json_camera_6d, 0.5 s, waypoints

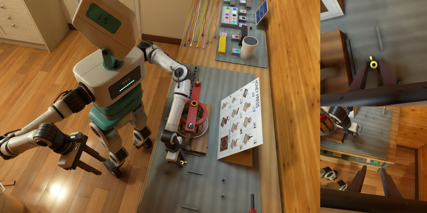R -243 240 882, 49 57 65, -16 80 -58, 44. L 116 305 1197, 30 63 72, -30 77 -56, 34. Base. Camera 1178, 0 -59 -81
{"right": {"position": [-0.243, 0.240, 0.882], "rotation": [0.857, -0.182, -0.483, -0.158, 0.798, -0.581], "gripper": 0.044}, "left": {"position": [0.116, 0.305, 1.197], "rotation": [0.908, 0.046, -0.416, -0.296, 0.775, -0.559], "gripper": 0.034}, "base": [0.000, 0.000, 0.000]}

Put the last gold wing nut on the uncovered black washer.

{"right": {"position": [-0.243, 0.240, 0.882], "rotation": [0.856, -0.182, -0.483, -0.159, 0.798, -0.581], "gripper": 0.044}, "left": {"position": [0.116, 0.303, 1.194], "rotation": [0.908, 0.046, -0.416, -0.296, 0.775, -0.559], "gripper": 0.000}, "base": [0.000, 0.000, 0.000]}
